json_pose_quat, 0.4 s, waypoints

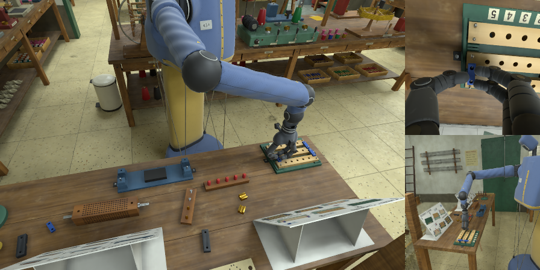R 751 -47 51, 1 0 -100, 37 93 1, 8, tips 0 -18 159, 15 13 161, -15 13 160. Base. Camera 1098 -800 880, -57 45 -68, 60 80 2
{"arm": {"position": [0.751, -0.047, 0.051], "rotation": [0.007, 0.191, 0.982, 0.002], "gripper": 0.008, "thumb": [0.000, -0.018, 0.159], "index": [0.015, 0.013, 0.161], "middle": [-0.015, 0.013, 0.160]}, "base": [0.000, 0.000, 0.000]}

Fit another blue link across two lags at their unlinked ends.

{"arm": {"position": [0.750, -0.047, 0.043], "gripper": 0.000, "thumb": [0.000, -0.013, 0.156], "index": [0.015, 0.008, 0.158], "middle": [-0.015, 0.008, 0.157]}}
